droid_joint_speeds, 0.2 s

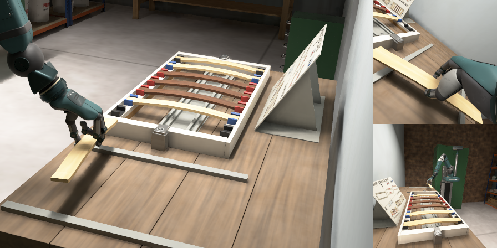R joints 71 30 131 -21 16, 240 -449 101, 19 -2 -98, 10 -99 4, 19, tips 15 22 124, 15 69 125, 7 43 67. Torso joints 661. Base. Camera -779 -942 649, 89 23 -40, 28 -96 7

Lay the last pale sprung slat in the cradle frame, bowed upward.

[-0.30, -0.06, -0.16, 0.05, -0.42, 0.95, 0.000, 0.000, 0.000, 0.000, 0.000, 0.000, 0.000, 0.000, -0.009, 0.000, 0.000, 0.000, 0.00]
